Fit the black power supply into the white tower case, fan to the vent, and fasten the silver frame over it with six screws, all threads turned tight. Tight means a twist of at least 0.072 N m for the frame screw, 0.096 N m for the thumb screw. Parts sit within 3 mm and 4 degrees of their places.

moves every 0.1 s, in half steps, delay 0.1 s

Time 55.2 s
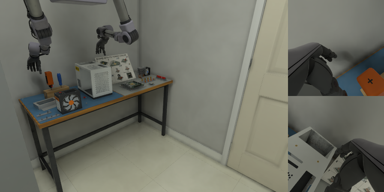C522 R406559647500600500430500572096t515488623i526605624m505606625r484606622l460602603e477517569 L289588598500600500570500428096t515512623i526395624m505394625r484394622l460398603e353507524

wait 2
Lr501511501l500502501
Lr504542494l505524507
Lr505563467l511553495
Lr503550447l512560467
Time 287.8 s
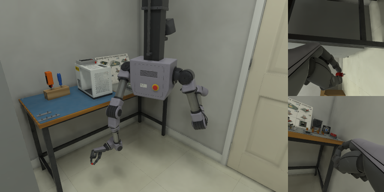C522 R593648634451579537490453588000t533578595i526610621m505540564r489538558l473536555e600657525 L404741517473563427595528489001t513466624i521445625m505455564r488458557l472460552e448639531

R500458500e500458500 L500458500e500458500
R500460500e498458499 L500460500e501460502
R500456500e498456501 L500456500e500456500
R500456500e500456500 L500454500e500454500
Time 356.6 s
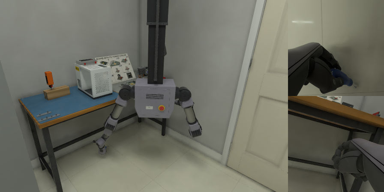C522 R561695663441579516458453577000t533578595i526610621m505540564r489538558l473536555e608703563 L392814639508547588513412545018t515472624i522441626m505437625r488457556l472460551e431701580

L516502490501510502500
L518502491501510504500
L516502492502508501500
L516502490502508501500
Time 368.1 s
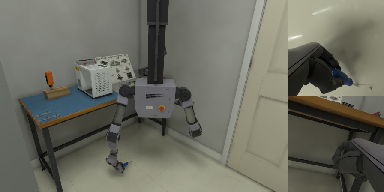C522 R561695662441579516458453578000t533578595i526610621m505540564r489538558l473536555e608703563 L451816581544541580496412547018t516472624i522441626m505437625r488457556l472460551e444696532

L502500499
hold
hold
hold
L500490500t503466486
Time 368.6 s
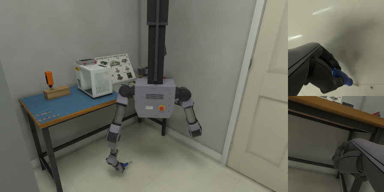C522 R561695662441579516458453578000t533578595i526610621m505540564r489538558l473536555e608703563 L451816581544541580496412547018t516472624i522441626m505438625r488457556l472460551e444696532

L499482502
L494482508501500502500
L488486518503502503500
L483492529503504505500
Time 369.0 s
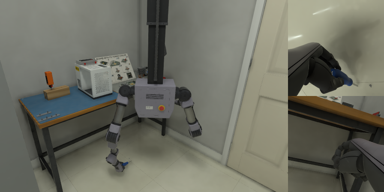C522 R561695662441579516458453578000t533578595i526610621m505540564r489538558l473536555e608703563 L450813582544541580496412547018t515472624i522441626m505437625r488457556l472460551e443694530

L479496537504504507500
L478498541504504507500
L477500539504504507500
L479500537504504507500
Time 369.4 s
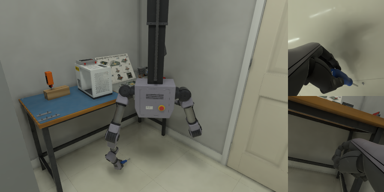C522 R561695663441579516458453578000t533578595i526610621m505540564r489538558l473536555e608703563 L446812590545541579502411545018t515472624i522441626m505437625r488457556l472460551e442695532

L480500532504504507500
L484504527503504505500
L488510518
L494514510501502502500
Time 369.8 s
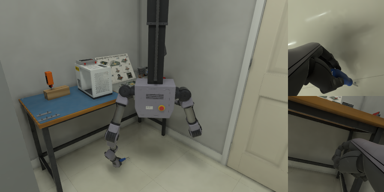C522 R561695662441579516458453578000t533578595i526610621m505540564r489538558l473536555e608703563 L442813596545541579507410543018t515472624i522441626m505437625r488457556l472460551e441697536

L499516502
L505512497
L510506491
L515502486499500498500
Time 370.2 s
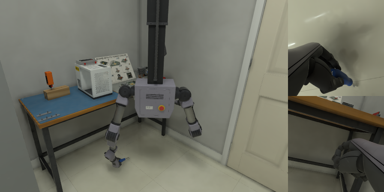C522 R561695663441579516458453578000t533578595i526610621m505540564r489538558l473536555e608703563 L442816596546541579508410543018t515472624i522441626m505437625r488457556l472460551e442698539

L517500485
L519500485497498497500
L521500484497498497500
L521500484497498497500
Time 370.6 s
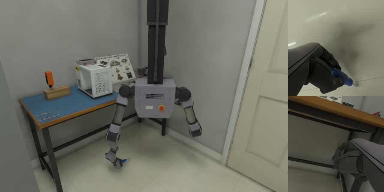C522 R561695662441579516458453578000t533578595i526610621m505540564r489538558l473536555e608703563 L446816593546542579506410544018t515472624i522441626m505437625r488457556l472460551e444698537

L521500484499500496500
L520500482499500496500
L520500482497500497500
L520500482497498497500
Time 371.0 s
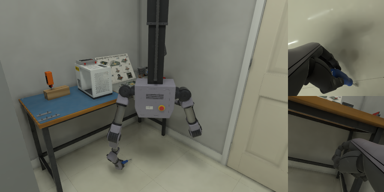C522 R561695663441579516458453578000t533578595i526610621m505540564r489538558l473536555e608703563 L450816590546541579504411545018t515472624i522441626m505437625r488457556l472460551e446697534

L521500484499498496500
L521500484499500496500
L521500484497500497500
L517500485497500497500
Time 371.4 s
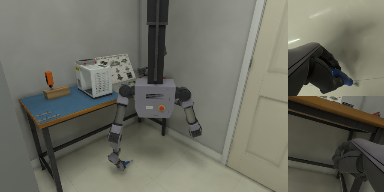C522 R561695662441579516458453578000t533578595i526610621m505540564r489538558l473536555e608703563 L454816587547541578501411546018t515472624i522441626m505437625r488457556l472460551e448697533

L513500488
L508500492499500498500
L505500497
hold
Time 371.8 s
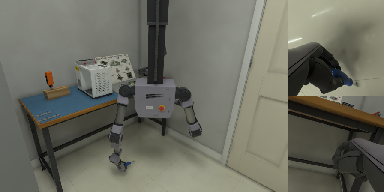C522 R561695662441579516458453578000t533578595i526610621m505540564r489538558l473536555e608703563 L457816584547541578499412547018t515472624i522441626m505437625r488457556l472460551e449696532

L500500500
hold
hold
hold
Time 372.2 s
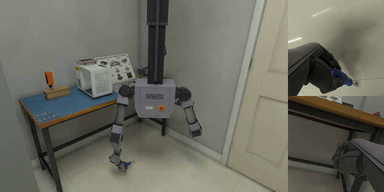C522 R561695663441579516458453578000t533578595i526610621m505540564r489538558l473536555e608703563 L457816584547541578499412547018t515472624i522441626m505437625r488457556l472460551e449696532

L500490500
L500478500500498500500
L503472497497494497500
L509472495496490493500
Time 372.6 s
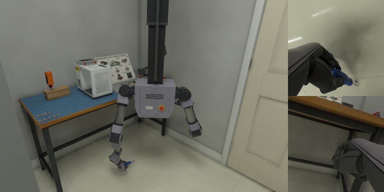C522 R561695662441579516458453578000t533578595i526610621m505540564r489538558l473536555e608703563 L457812584546542579497413548018t515472624i522441626m505437625r488457556l472460551e449694528

L515470496492482486500
L521468494489474480500
L525466491486468477500
L526466489483466476500
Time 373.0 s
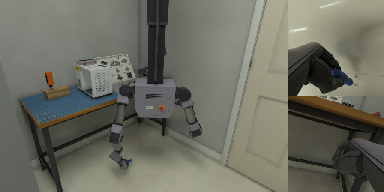C522 R561695663441579516458453578000t533578595i526610621m505540564r489538558l473536555e608703563 L461805583536543583475419553018t515472624i522441626m505437625r488457556l472460551e450690522

L526468489483466476500
L525472491484470477500
L517478493489476482500
L510484497493486489500
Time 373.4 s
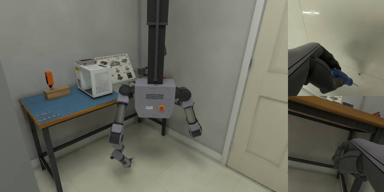C522 R561695662441579516458453578000t533578595i526610621m505540564r489538558l473536555e608703563 L465801581526547584455429554018t515472624i522441626m505437625r488457556l472460551e451686517

L506492498497492495500
L504496499497496497500
L502498499499498498500
hold
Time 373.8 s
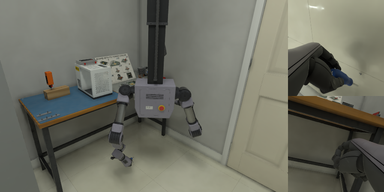C522 R561695662441579516458453578000t533578595i526610621m505540564r489538558l473536555e608703563 L466799581524548584451431554018t515472624i522441626m505437625r488457556l472460551e451686516

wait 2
R500498500 L500498500
R500492500e500492500 L500492500e498492501
R500484500e500484500 L500484500e498484501
R500476500e500474500 L500476500e499476502
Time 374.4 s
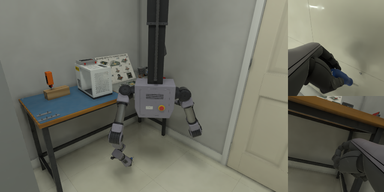C522 R561694662441579516458453578000t533578595i526610621m505540564r489538558l473536555e608701563 L466798581524548584451431554018t515472624i522441626m505437625r488457556l472460551e451684516

R500468500e500466500 L500468500e501468502
R500460500e500458500 L500460500t503466486i499518492e500460500
R500454500e502456501 L500452500e499454498
R500448500e503456503 L500446500e498450494
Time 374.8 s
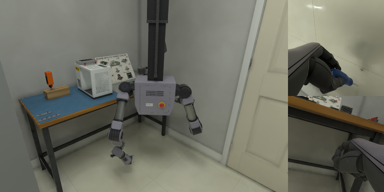C522 R561687662441579516458453577000t533578595i526610621m505540564r489538558l473536555e608694563 L466791581524548584451431554018t515472624i522441625m505437625r488457556l472460551e451676515

R500444500e505454505 L500444500e498448492
R500452500e502456501 L500454500e499456498
R500458500e500458500 L500458500e500458500
R500456500e500456500 L500456500e500456500
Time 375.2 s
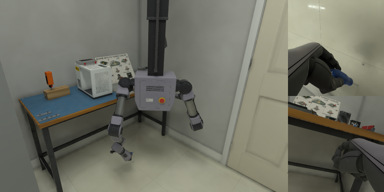C522 R561675662441579516458453578000t533578595i526610621m505540564r489538558l473536555e609684564 L466779581524548584451431554018t514472624i521441625m505437625r488457556l472460551e451666514

R500460500e498458499 L500458500e499458502
R500458500e500456500 L500458500e499458502
R500456500e500458500 L500456500e500458500
R500456500e500456500 L500456500e500456500
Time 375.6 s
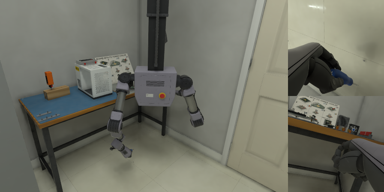C522 R561668662441579516458453578000t533578595i526610621m505540564r489538558l473536555e609675564 L466772581524548584451431554018t514472624i521441625m505437625r488457556l472460551e451657514

R500460500e498456499 L500458500e501458502
R500456500e500456500 L500456500e501456502
R500456500e500456500 L500456500e500456500
R500458500e500458500 L500458500e500458500
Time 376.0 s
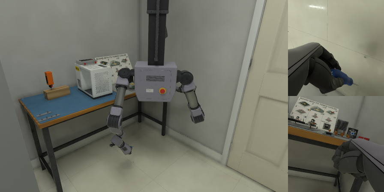C522 R561657662441579516458453578000t533578595i526610621m505540564r489538558l473536555e609666564 L466761581524548584451431554018t514472624i521441625m505437625r488457556l472460551e451648515

R500456500e500458500 L500456500e500456500
R500456500e500458500 L500456500e500458500
R500458500e500458500 L500458500e498458501
R500458500e500458500 L500458500e500458500
